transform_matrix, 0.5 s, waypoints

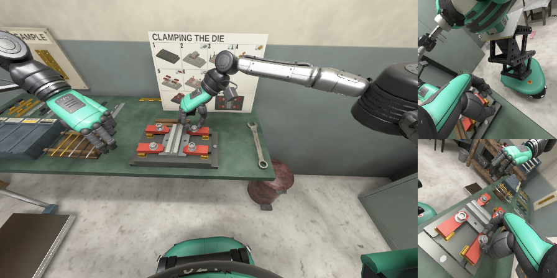R 499 7 83, 0 0 -100, -9 100 0, 20, tips 15 30 124, 24 64 125, 6 64 125, -10 40 66, -21 39 60. L 395 250 132, 1 -1 -100, 54 84 0, 26, tips 15 -27 125, 24 -67 125, 6 -68 125, -10 -40 66, -21 -40 59. Base. Camera 143 -8 428, 64 -7 -76, -9 -100 1
right matrix: -0.996 -0.088 0.003 0.499 -0.088 0.996 -0.003 0.007 -0.003 -0.003 -1.000 0.083; gripper: 0.020; thumb: 0.015 0.030 0.124; index: 0.024 0.064 0.125; middle: 0.006 0.064 0.125; ring: -0.010 0.040 0.066; little: -0.021 0.039 0.060
left matrix: -0.839 0.545 0.006 0.395 0.545 0.839 -0.006 0.250 -0.008 -0.002 -1.000 0.132; gripper: 0.026; thumb: 0.015 -0.027 0.125; index: 0.024 -0.067 0.125; middle: 0.006 -0.068 0.125; ring: -0.010 -0.040 0.066; little: -0.021 -0.040 0.059
base: 0.000 0.000 0.000

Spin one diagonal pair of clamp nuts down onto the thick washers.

right matrix: -0.977 0.215 0.000 0.498 0.215 0.977 0.000 0.008 0.000 0.000 -1.000 0.083; gripper: 0.000; thumb: 0.020 0.064 0.108; index: 0.021 0.047 0.119; middle: 0.005 0.049 0.117; ring: -0.010 0.040 0.063; little: -0.021 0.039 0.057
left matrix: -0.838 0.545 0.005 0.396 0.545 0.838 -0.007 0.250 -0.008 -0.003 -1.000 0.132; gripper: 0.025; thumb: 0.016 -0.027 0.125; index: 0.024 -0.067 0.126; middle: 0.006 -0.067 0.125
